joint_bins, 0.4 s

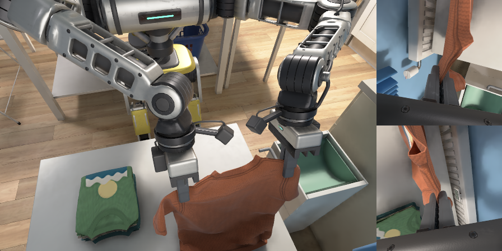R joints 123 8 -128 79 -70 57 -28, 570 -41 990, 39 0 -92, 92 0 39, 2. L joints 99 39 -91 90 79 -80 136, 570 184 990, 40 0 -92, -91 10 -40, 3. Torso joints 361. Base. Camera 748 -79 1439, -60 15 -79, 24 97 1

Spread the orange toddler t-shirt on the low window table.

126 140 129 183 76 115 190 0 117 150 119 180 104 138 163 9 128 128 128 128
